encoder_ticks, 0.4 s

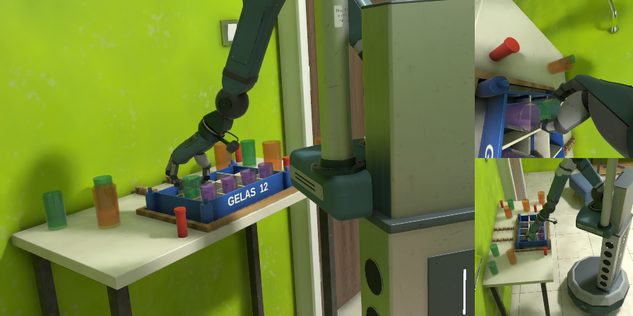R joints -52 24 132 -19 -37, 366 376 85, 41 -7 -91, 17 99 0, 43, tips 15 17 125, 22 75 126, 4 76 125. Torso joints 612. Base. Camera -848 504 411, 96 -19 -22, -22 -97 -8
1458,2323,3548,1829,1629,43,15,17,125,22,75,126,4,76,125,612,0,0,2048

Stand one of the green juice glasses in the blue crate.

1458,2324,3548,1829,1629,56,16,11,125,22,83,126,4,84,125,612,0,0,2048
